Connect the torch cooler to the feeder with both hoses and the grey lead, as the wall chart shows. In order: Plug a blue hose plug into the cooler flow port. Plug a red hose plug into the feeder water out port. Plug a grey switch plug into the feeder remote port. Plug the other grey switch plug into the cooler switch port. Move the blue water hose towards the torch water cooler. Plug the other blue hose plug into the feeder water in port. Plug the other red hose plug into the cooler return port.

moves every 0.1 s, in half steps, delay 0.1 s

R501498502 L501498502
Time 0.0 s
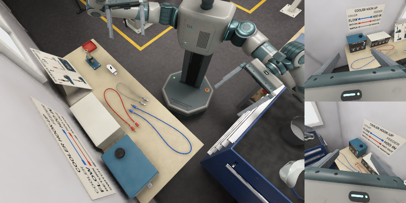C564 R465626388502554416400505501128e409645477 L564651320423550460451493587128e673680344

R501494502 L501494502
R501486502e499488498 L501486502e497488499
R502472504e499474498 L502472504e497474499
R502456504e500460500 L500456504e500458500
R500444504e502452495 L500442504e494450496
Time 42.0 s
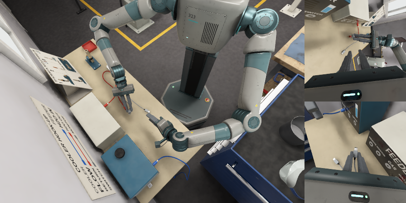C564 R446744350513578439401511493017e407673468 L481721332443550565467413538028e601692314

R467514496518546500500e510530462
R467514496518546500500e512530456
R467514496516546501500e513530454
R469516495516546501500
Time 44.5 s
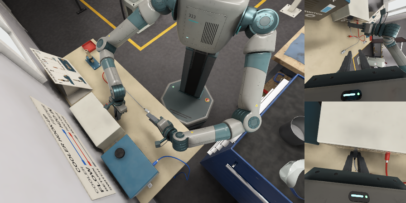C564 R424754343475595479434500576017e415687438 L481721332443550565468413538028e601692314

hold
R493498495
R504498505
R505496506
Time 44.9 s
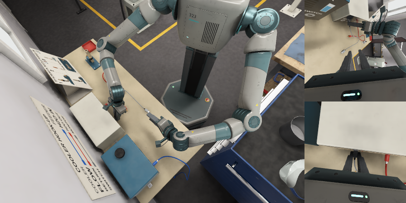C564 R423754342476595479434500575017e415687438 L481721332443550565468413538028e600692314

hold
hold
hold
hold
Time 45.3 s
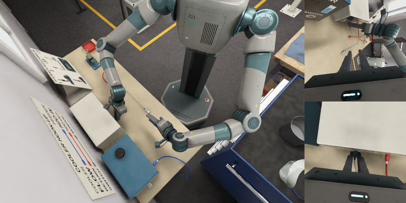C564 R423754342474594478434500576017e415687439 L481721332443550565467413538028e601692314

R506496504
R506496504500500500512
hold
R504496505
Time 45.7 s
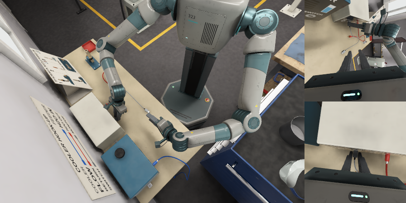C564 R423754343474594477434500575029e415687439 L481721332443550565467413538028e601692314

hold
R508486507 L513500489496504502507
R524466517e492486502 L534500473489512505500
R534454524500490500500 L555500453482520509500
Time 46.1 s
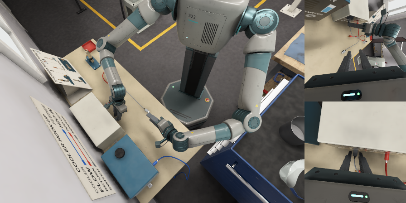C564 R424753344474594478434500576029e415687439 L482721331443550565468414539035e601692314

R538458524500476500500 L570500442477524511500
R535470523500462500500 L576502437474528510500
R535476521498456501500 L578502436472530511500
R535482521497454499500 L577502434472530511500
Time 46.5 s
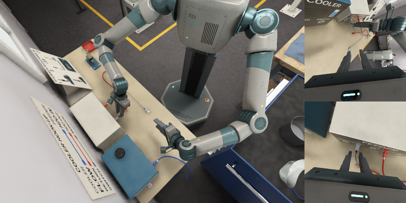C564 R430747347478594474424500565029e412683443 L493722321449556566481418554035e605688312

R536484520497454499500 L577502434472530511500
R538486519497454499500 L577502434472530511500
R541488520497452499500 L579502433472530511500
R539490521500452500500 L577504434474530510500
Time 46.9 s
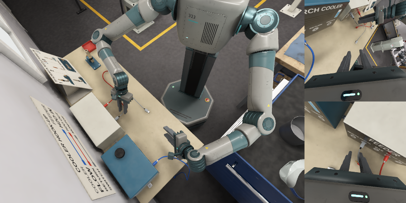C564 R436744350486593467409501542029e410680449 L505722309456563564498428569035e609683308

R537492522500452500500 L576502432474530510500
R539492521499454498500 L576502432472530511500
R540494523497454499500 L576502432472530511500
R540496523497454499500 L576502432472530511500
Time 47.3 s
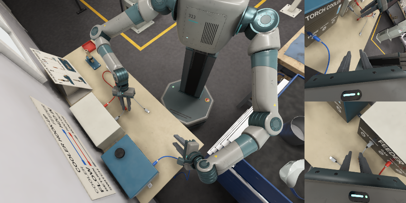C564 R442743354496593464401501515029e408677454 L518723297463570561516440579035e612678306

R541498525497452499500 L577502434472530511500
R540500523497454499500e493482512 L576502432472528511500
R540500523497454499500 L575502430472528511500
R542500522498454501500 L573502431471530509500
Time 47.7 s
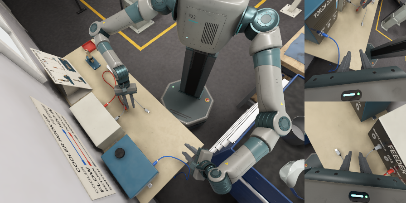C564 R449743357506593463401501487029e407674458 L531724285467577555534455583035e617673304

R540502523498452501500 L573502431471530509500
R540506523500452500500 L573502431472530511500
R540508523499452498500 L574502433472530511500
R541510520499454498500 L576502432472530511500
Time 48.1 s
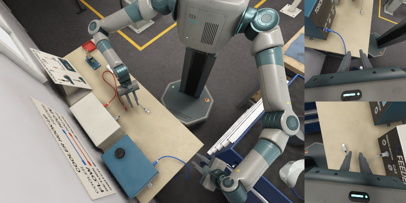C564 R456744361516592465409501459029e406672459 L543725272471583547551472581035e621669303

R540512518497454499500 L575500430472528511500
R537516518498454501500 L573502431472528511500
R534518515497456499500 L570502433474528510500
R529520510497462499500 L563502441476524509500
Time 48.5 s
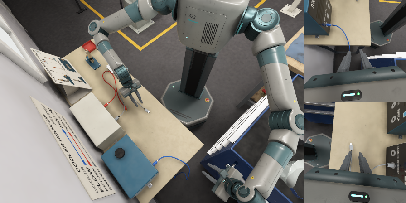C564 R462747364525592470423500436029e406672459 L555725260472588538566489574035e626665302

R523520507500470500500 L554500447481518507500
R515516504500480500500 L542498462487512504500
R510508502500488500500
hold
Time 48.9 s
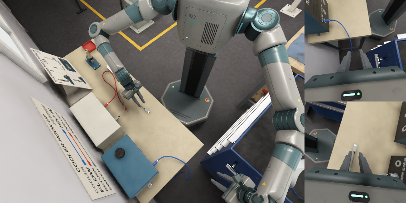C564 R466750365530592474435500424029e407673457 L564725251471590532574499567035e629663302

R501500502 L503498501
hold
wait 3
L500498504
R499498503 L498498505
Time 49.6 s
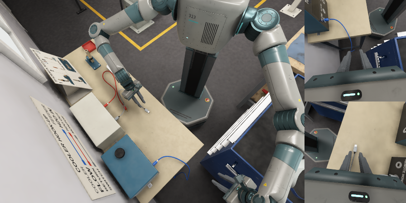C564 R466751365531592475436500423029e407674456 L564725250472591532574500567035e629662302

hold
hold
hold
R513526494
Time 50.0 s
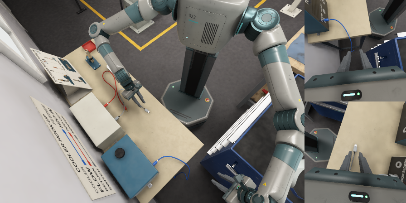C564 R466750365531592475436500423029e407674456 L564725251472591532574500567035e629662302

R523554487500502500500
R532574483499502498500e522544467
R531574481
R522556485497502499500
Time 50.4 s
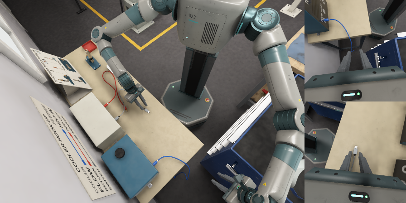C564 R469760362531592475436501423029e409678453 L564725251472591532574500567035e629662302

R515538490
R507518497
hold
hold
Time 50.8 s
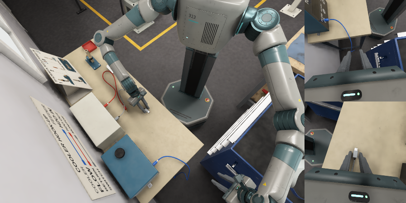C564 R472766360531591474435500424029e411683451 L564725251472591532574500567035e629662302

hold
R501498502500500500471
hold
hold
hold
